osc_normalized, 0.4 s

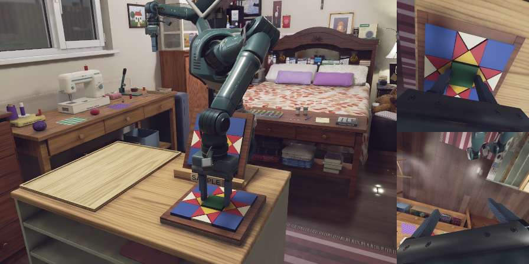R 343 -330 380, 0 0 -100, 0 100 0, 110. L 118 697 43, 0 0 -100, 87 -50 0, 56. Base. Camera 181 1415 461, -3 -95 -31, -100 4 -3

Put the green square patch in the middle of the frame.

[0.000, 0.000, 0.000, 0.000, 0.000, 0.000, -1.00, 0.000, -0.004, -0.009, 0.000, 0.000, 0.000, -0.30, 0.000, 0.000, 0.000]
